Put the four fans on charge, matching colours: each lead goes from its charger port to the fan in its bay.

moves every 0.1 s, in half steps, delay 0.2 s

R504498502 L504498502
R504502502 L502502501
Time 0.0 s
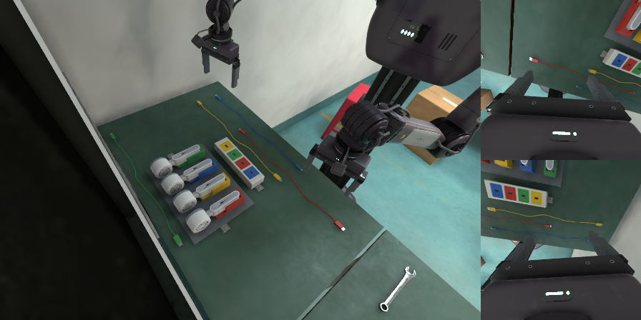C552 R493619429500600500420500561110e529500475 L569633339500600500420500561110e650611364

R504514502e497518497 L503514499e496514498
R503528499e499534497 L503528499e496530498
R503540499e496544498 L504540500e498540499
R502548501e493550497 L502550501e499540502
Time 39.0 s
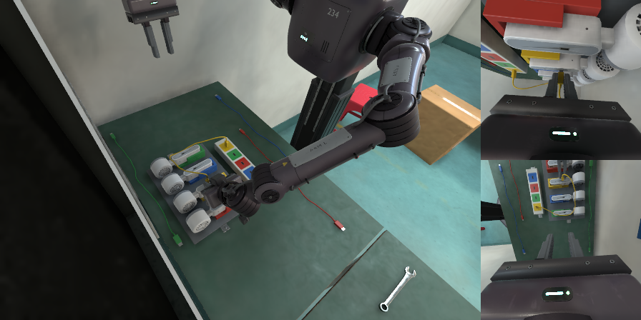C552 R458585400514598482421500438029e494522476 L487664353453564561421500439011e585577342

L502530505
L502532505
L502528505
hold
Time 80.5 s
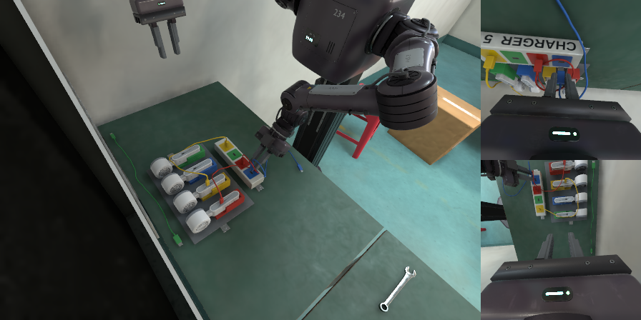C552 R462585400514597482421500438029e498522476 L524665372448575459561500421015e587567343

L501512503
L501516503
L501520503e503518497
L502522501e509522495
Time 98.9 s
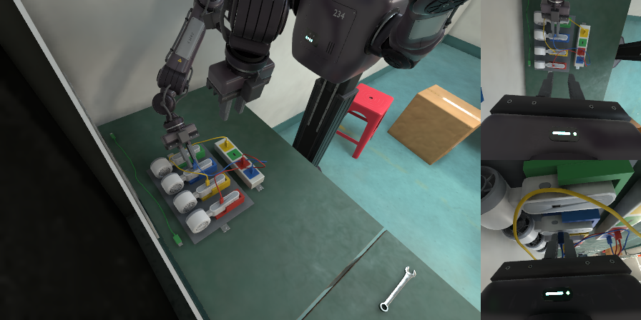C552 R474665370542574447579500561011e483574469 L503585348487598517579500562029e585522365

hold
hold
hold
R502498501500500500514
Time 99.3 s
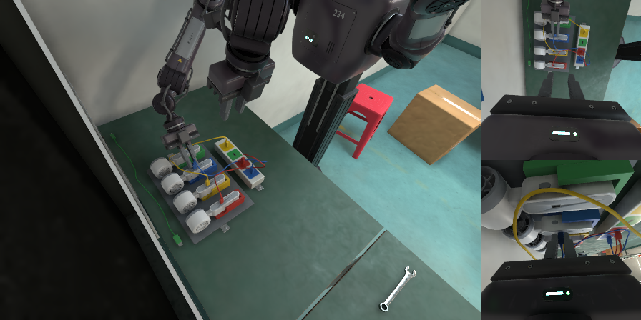C552 R474665370541574447579500561011e483574469 L503585348487598517579500562029e585522365

hold
hold
hold
hold
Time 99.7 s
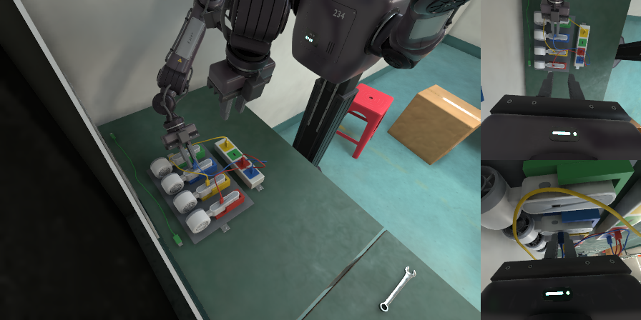C552 R474665370542574447579500561011e483574469 L503585348487598517579500562029e585522365

hold
R503498503
hold
hold
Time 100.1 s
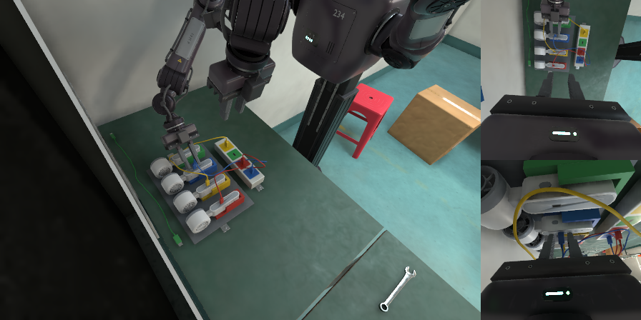C552 R474665370542574447579500561025e483574469 L503585348487598517579500562029e585522365

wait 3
R504498502
hold
hold
R499490508500500500505
R494480515
R485464524
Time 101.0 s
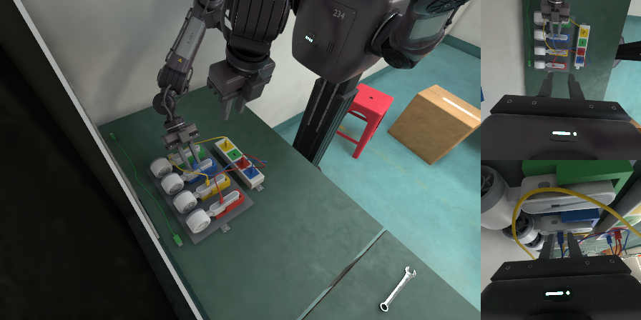C552 R474665370541574447579500561025e483574469 L503585348487598517579500562029e585522365

R482450531
R482442527503504499500
R489444519509512495500
R496446509520530485500
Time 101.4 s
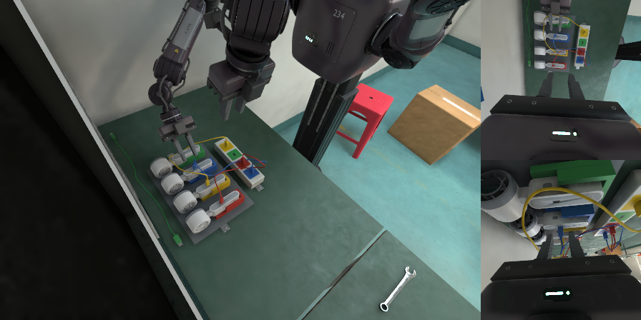C552 R471658375541574447579500561030e480569474 L503585348487598518579500562029e585522365

R501448503531550474500
R502452501539568465500
R502452501544580460500
R498454504544584460500
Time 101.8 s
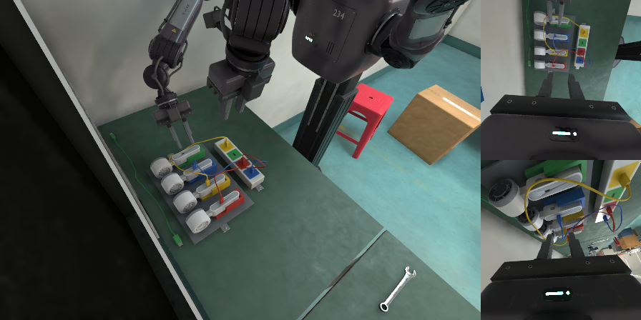C552 R469646377538577449590483541030e480561478 L503585348487598517579500562029e585522365

R498460510543586462500
R490472522542588464500
R483484534539590465500
R476494544537592466500
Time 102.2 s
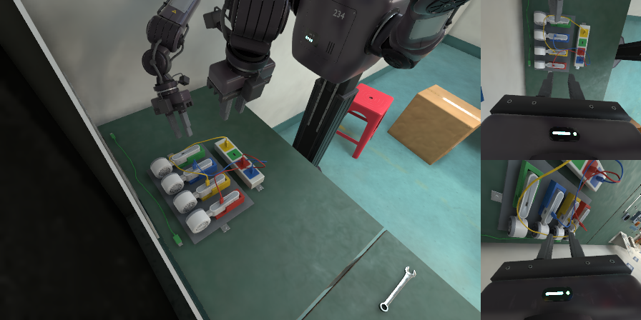C552 R468637378530583454584453471030e480558480 L503585348487598517579500562029e585522365

R475496548534594467500
R474498550531596468500
R475498548531596470500e497506512
R475498548528596471500
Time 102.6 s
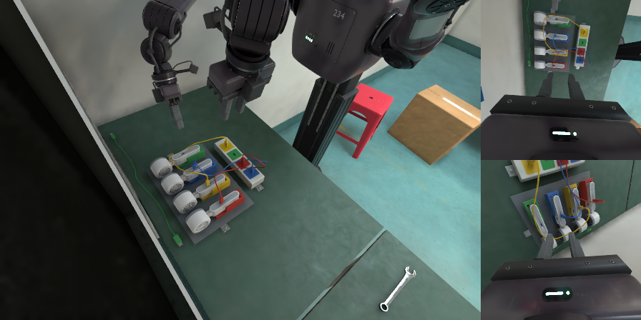C552 R463635387522589460529454416030e478560484 L503585348487598517579500562029e585522365

R475496548526598474500
R475496548524598475500
R475496548521598477500e499504508
R475496546520596480500e500488509
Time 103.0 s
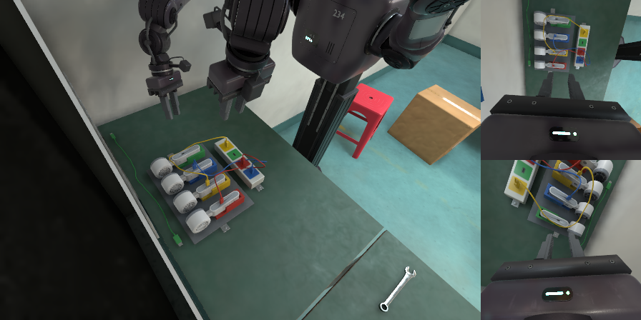C552 R456634397514593466454476415030e477562489 L503585348487598517579500562029e585522365

R477496542516592483500e502476510
R485496530512570488500
R491496520508544492500
R498498510503520497500
